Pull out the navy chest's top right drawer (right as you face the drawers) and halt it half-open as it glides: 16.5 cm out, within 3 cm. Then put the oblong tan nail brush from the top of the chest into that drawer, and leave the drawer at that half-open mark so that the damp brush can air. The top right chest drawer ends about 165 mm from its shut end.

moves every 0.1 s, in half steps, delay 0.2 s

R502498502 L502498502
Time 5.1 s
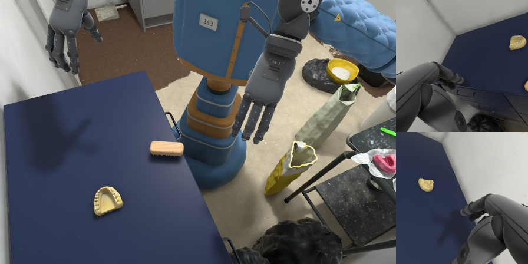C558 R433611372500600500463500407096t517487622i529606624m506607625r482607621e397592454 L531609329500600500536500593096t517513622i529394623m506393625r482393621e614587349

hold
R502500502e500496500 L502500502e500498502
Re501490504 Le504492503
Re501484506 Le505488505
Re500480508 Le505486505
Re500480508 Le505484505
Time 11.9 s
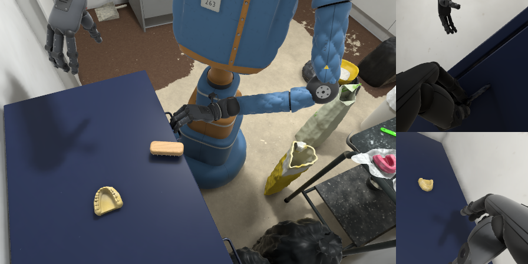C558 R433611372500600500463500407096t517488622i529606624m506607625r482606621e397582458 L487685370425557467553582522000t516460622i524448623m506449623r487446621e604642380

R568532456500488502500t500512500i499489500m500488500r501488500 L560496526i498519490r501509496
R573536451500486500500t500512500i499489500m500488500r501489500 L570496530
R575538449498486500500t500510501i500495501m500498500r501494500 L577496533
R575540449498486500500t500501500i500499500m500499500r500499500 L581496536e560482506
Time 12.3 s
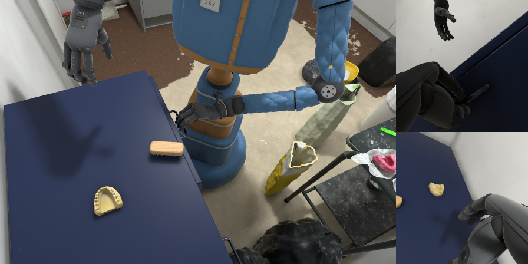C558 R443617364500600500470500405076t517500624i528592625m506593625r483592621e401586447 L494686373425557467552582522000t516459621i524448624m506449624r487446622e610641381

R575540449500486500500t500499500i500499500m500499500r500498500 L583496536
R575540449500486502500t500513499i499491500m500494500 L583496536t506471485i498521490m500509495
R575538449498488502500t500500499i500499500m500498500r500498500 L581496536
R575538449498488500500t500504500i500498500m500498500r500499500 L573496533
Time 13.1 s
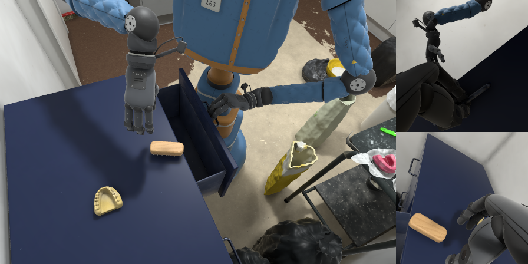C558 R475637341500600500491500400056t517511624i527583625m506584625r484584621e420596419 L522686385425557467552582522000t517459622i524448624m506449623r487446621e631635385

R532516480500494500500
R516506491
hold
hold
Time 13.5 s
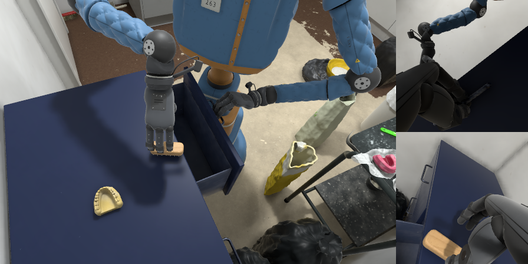C558 R485643333500600501498501400058t517510624i527584625m506584625r484584621e429599412 L525686387424557467552582522000t517459621i524448624m506449623r487446621e634634386

hold
hold
R504498503
R505496505
hold
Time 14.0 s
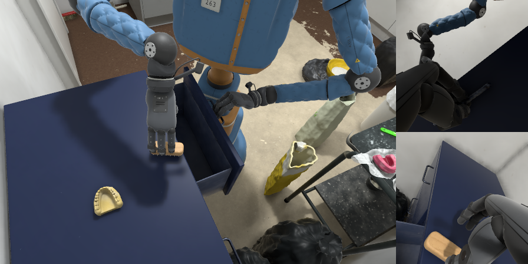C558 R486643332500600500498500400058t517510624i527584625m506584625r484584621e429599412 L525686387424557467552582522000t517459621i524448624m506449623r487446621e634634386

Li498522489m500509495r501510495
R504496503
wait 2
L502498502500500500500
hold
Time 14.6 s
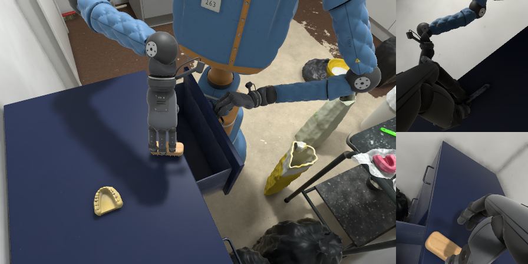C558 R486643333500600500498500400058t517510624i527584625m506584625r484584621e429599412 L525686387424557467552582522000t517459621i524448624m506449623r487447621e634634386

hold
Lt506472486r500506497
L502498502500500500500
hold
hold
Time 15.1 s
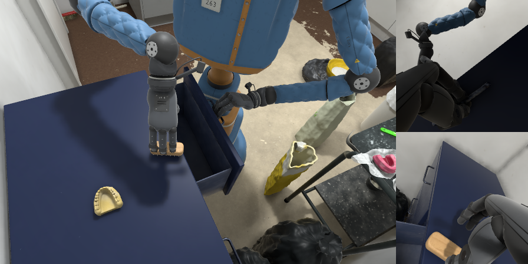C558 R486643333500600500498500400058t517510624i527584625m506584625r484584621e430599412 L525686386424557468553582522000t517458621i524450624m506451622r487449620e633634386

L502496502t505473486
L500498502500500500500t505474486i499519490
Lm500506497
Lt505475486i499518490
Lt504473483
R500498502t500502500m500498500r500498500 Lt503477486i499514493m500505498r500503499
R500512502t500504500i500497500m500495500r500495500 Lt500492495i500503499m500501500r500501499
R500532502m500496500 Lt499505500i500495502m500498501r500499500
R500548502500502500500t500503500 Lt498506500i500494502m500497501r500498500
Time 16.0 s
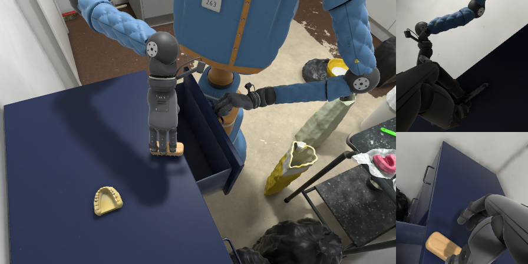C558 R486643333500600500498500400058t517510624i527584625m506584625r484584621e430599412 L524686386424557469553582522000t516457620i524450623m506451623r487450619e633634386

R500554502t500502500 Lt499506500i501494501m500496500r500498500
R500550502498502500500t500507499i500497499m500498499 Lt499505500m500496500r500498500
R498536502t500502500m500498500r500498500 L502496502t500505501i500496500m500494500r500495500
R498520502t500504500i500495500m500495500r500495500 L517486509500498500500t501511502i501489500m500487501r499485501
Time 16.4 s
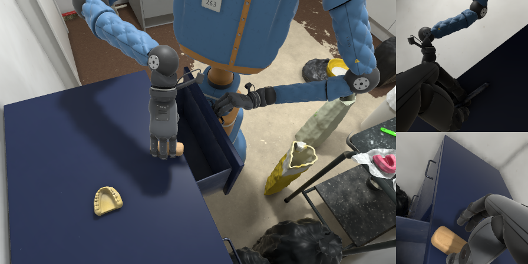C558 R486653333500600501497501400051t517514624i527581625m506580625r484580621e431603413 L525686386424557468553582522000t515463620i524445625m506449624r487448620e633634386

R500504502t500503500i500495500 L536476515500496500500t501511502i501488500m500486501r499487500
Rt500504500m500495500r500495500 L550468514t501508502m500489501r499490500
Rt500504500i500495500m500495500r500495500 L555466502t501501501i500498500m500497501r500497500
Rt500503500i500495500m500495500r500495500 L549470487t501504501i500495500m500494501r499494501
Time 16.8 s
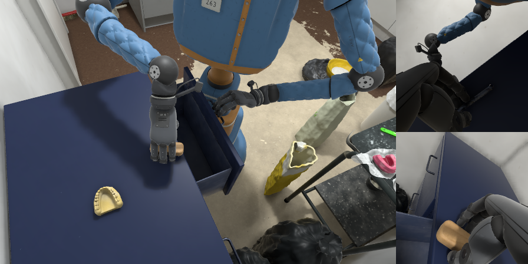C558 R486659332500600500497500400042t517518624i526576625m506576625r485576621e431606413 L529684388425557467552582523019t515472622i525435625m506437624r486436620e637632387

Rt500503500m500495500r500495500 L544476474t501507501i501493500m500492500r499492501
Rt500499500i500495500m500499500r500495500 L534482474
Rt500503500i500499500r500495500 L524488480
Rt500511498i500496499m500498499r500498499 L514492491t500501500i500499499m500499500
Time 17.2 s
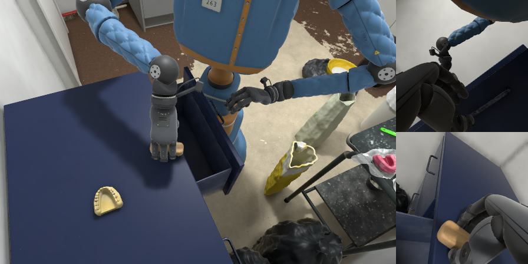C558 R486658332500600500497500400034t517521624i526571625m506571625r485571621e431606413 L540678385425557467552582523032t516477623i526428625m506429625r485429621e646623387

Rt501519496i499493498m500496499r500498499 L504496499
Rt501520496i499491498m500495499r500497499
Rt501519496i499489498m500494499r500497499
hold
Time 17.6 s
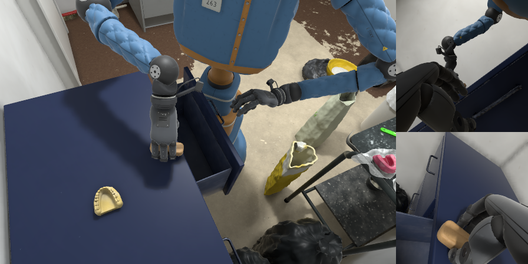C558 R486658332500600500497500400032t517522623i526570625m506570624r485569621e431606413 L544676382425557467552582523040t516481623i526425624m506425625r485425621e649619386

Rm500494498
R498498502
R495498503 L497496504
R495496503
L499496504
hold
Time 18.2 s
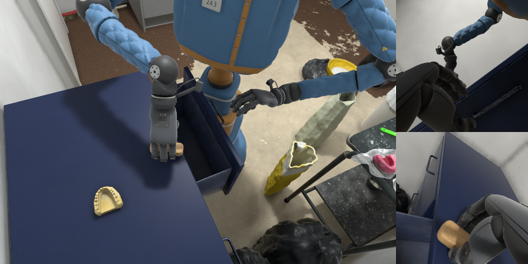C558 R486658332500600500497500400031t517522624i526570625m506569624r485569621e431606413 L543676382425557467552582523040t516481623i526425624m506425625r485425621e648619386

hold
R499476504
R501452504500502500500
R506444509502510498500
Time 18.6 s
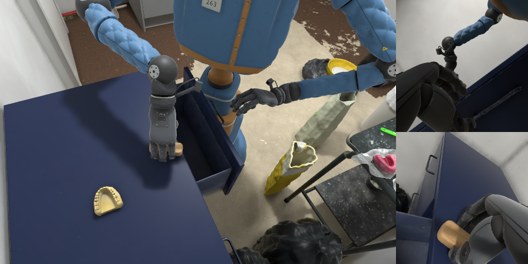C558 R486658332500600500497500400031t517522624i526570625m506569624r485569621e431606414 L543676382425557467552582523040t516481623i526425624m506425625r485425621e648619386

R513450517505518497500
R516468521507526495500
R520486524509530496500
R521498527509532494500
